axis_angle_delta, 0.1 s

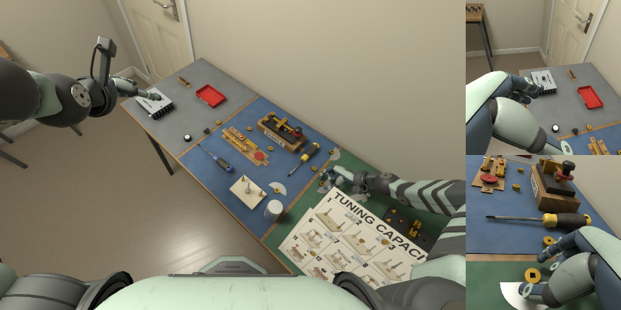R 451 -348 23, -11 52 -85, 98 22 0, 20, tips 13 17 104, 13 62 105, 5 36 62, -8 34 55. L 485 197 433, 51 -58 -63, -62 -76 19, 81, tips 13 10 103, 18 -89 104, 3 -89 105, -11 -90 102. Base. Head 0 58. Camera 123 -1 747, 53 0 -85, 0 -100 0

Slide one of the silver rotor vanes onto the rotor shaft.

right position: 0.0 0.1 -1.2; rotation: -0.50 -0.78 -0.38 0.1; gripper: 2.0; thumb: 0.0 0.0 0.0; index: 0.0 0.0 0.0; middle: 0.0 0.0 0.0; ring: 0.0 0.0 0.0
left position: 0.0 0.0 0.0
base: 0.0 0.0 0.0
head: -0.1 -0.1
